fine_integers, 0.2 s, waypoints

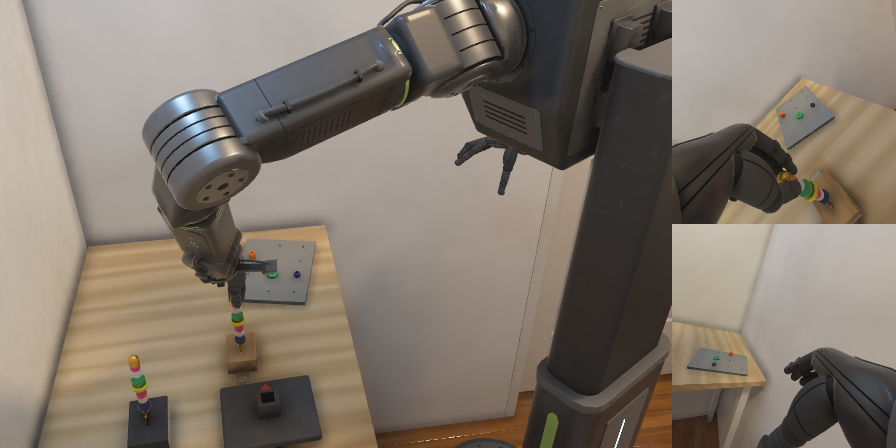R 280 -142 206, 19 47 -86, 91 25 34, 81, tips 13 -10 103, 18 89 104, 3 90 105, -11 90 102, -24 88 86. L 336 378 139, 0 0 -100, -83 56 0, 6, tips 15 -29 104, 20 -47 105, 4 -49 105, -9 -35 48, -18 -35 43. Base. Camera -451 785 882, 65 -51 -57, -62 -78 -1
27962,-14178,20601,-16781,-23872,-7825,8060,1261,-1038,10329,1774,8902,10426,333,8964,10527,-1053,8992,10217,-2360,8787,8574,33622,37819,13934,14676,-27735,20,616,1481,-2922,10361,1987,-4702,10466,420,-4893,10497,-862,-3450,4753,-1814,-3532,4318,0,0,0

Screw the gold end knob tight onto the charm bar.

27969,-14174,20593,-16783,-23859,-7814,8060,1252,-1034,10329,1776,8898,10428,330,8961,10528,-1056,8989,10218,-2362,8785,8576,33620,38017,14046,10566,-29615,-53,0,1081,-4222,9861,1864,-4149,10261,437,-4085,10125,-862,-3551,4653,-1770,-3508,4344,-18,-1,0
